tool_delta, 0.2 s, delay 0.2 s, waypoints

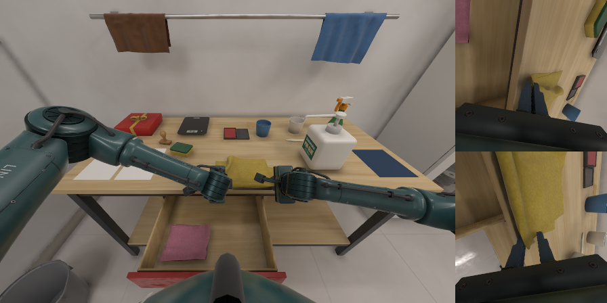R 174 441 374, 0 74 67, -1 -67 74, 23. L -33 443 376, -2 74 67, 0 -67 74, 3. Base. Head 0 38. Camera 1217, 0 62 79, 100 0 0

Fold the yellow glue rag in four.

R501496497500501500501 L499500500501500500501 B500500501
